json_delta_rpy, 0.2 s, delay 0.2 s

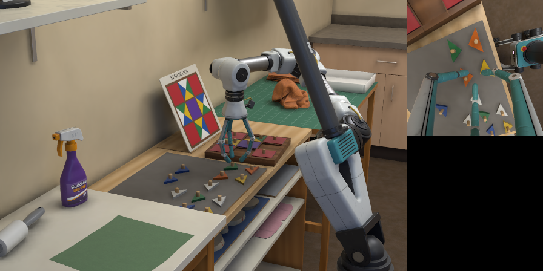R 501 -80 841, 0 -1 -100, -73 68 0, 35, tips 0 -24 199, 21 12 200, -21 12 199. Base. Camera -509 1644 1590, 52 -79 -32, -84 -55 0

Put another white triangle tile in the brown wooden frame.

{"arm": {"position": {"x": -15.1, "y": 43.8, "z": -0.6}, "rotation": {"roll": 0.2, "pitch": 0.4, "yaw": 3.4}}}
